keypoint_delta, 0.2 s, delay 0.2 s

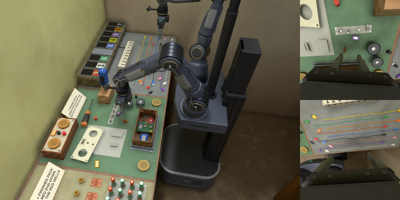R 87 798 1381, 0 100 0, 17 0 99, 110. L -125 977 866, 1 100 0, 30 0 95, 44. Base. Camera 1890, 1 72 69, 100 -2 0

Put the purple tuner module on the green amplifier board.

R500500500500500500500500500 L461526531500500499494499501 B500500500
